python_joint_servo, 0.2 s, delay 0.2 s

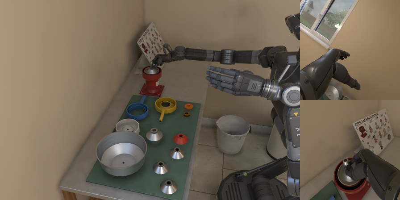R joints 60 46 -44 64 25 -52 104, 711 -470 181, 69 25 -68, 35 -94 1, 5, tips 16 33 124, 16 59 125, 6 45 63, -10 43 56, -22 42 51. L joints 51 63 12 126 64 -65 94, 415 309 601, 66 -75 -10, -72 -59 -36, 96, tips 15 12 123, 21 -106 124, 4 -106 125, -13 -107 122, -28 -104 102. Torso joints 300. Base. Camera 586 1118 1064, 7 -81 -59, -100 -7 -3
right.servo_j([1.052, 0.795, -0.772, 1.122, 0.439, -0.914, 1.808])
right.gripper.move(0.005)
right.move_thumb(0.016, 0.033, 0.124)
right.move_index(0.016, 0.059, 0.125)
right.move_middle(0.006, 0.045, 0.063)
right.move_ring(-0.010, 0.043, 0.056)
right.move_little(-0.022, 0.042, 0.051)
left.servo_j([0.892, 1.106, 0.210, 2.198, 1.122, -1.129, 1.648])
left.gripper.move(0.096)
left.move_thumb(0.015, 0.012, 0.123)
left.move_index(0.021, -0.106, 0.124)
left.move_middle(0.004, -0.106, 0.125)
left.move_ring(-0.013, -0.107, 0.122)
left.move_little(-0.028, -0.104, 0.102)
torso.move(0.300)
base.move(0.000, 0.000, 0.000)

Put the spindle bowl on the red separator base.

right.servo_j([1.038, 0.784, -0.771, 1.099, 0.437, -0.894, 1.810])
right.gripper.move(0.000)
right.move_thumb(0.019, 0.055, 0.116)
right.move_index(0.019, 0.039, 0.117)
right.move_ring(-0.011, 0.042, 0.056)
left.servo_j([0.897, 1.106, 0.203, 2.196, 1.120, -1.129, 1.649])
